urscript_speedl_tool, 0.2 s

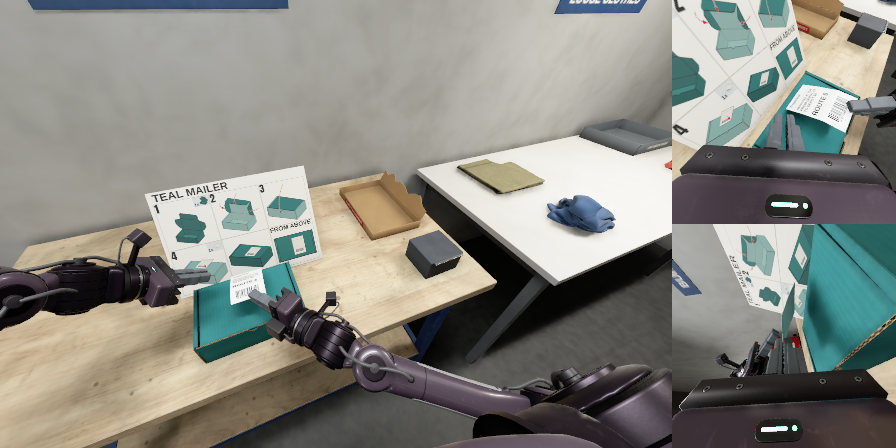R -177 489 313, -85 7 53, 3 100 -8, 0. L -303 467 353, 49 64 59, 78 0 -63, 5. Base. Head -21 41. Camera 633, 0 66 75, 100 0 0

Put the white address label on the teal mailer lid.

speedl(in_tool([0.000, 0.000, 0.000, 0.00, 0.00, 0.00]), a=5) # right
rq_move(248) # right
speedl(in_tool([0.001, 0.000, 0.003, 0.00, 0.00, 0.00]), a=5) # left
rq_move(243) # left
set_base([0.000, 0.000, 0.00])
set_head([0.00, 0.00])
